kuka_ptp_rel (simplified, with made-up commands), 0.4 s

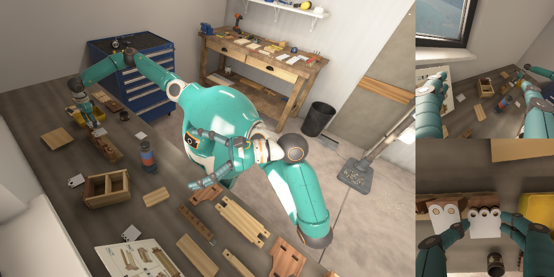R joints 49 105 -56 87 -73 73 -94, 372 -594 930, 0 0 -100, 1 -100 0, 51, tips 0 -34 145, 12 34 146, -12 34 146. L joints 48 69 30 137 -78 76 -47, 352 185 1293, 61 -74 -29, -66 -68 33, 126, tips 0 75 145, 12 -74 147, -12 -74 147. Torso joints 469. Base. Camera 593 401 1673, -57 -44 -69, -67 73 9

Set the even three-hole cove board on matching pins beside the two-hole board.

R: PTP_REL {A1 -0.11, A2 -1.03, A3 -0.10, A4 -0.84, A5 -0.54, A6 -0.22, A7 -0.06}
R: GRIP(35.7)
L: PTP_REL {A1 0.06, A2 0.03, A3 -0.12, A4 -0.01, A5 -0.05, A6 -0.05, A7 0.02}
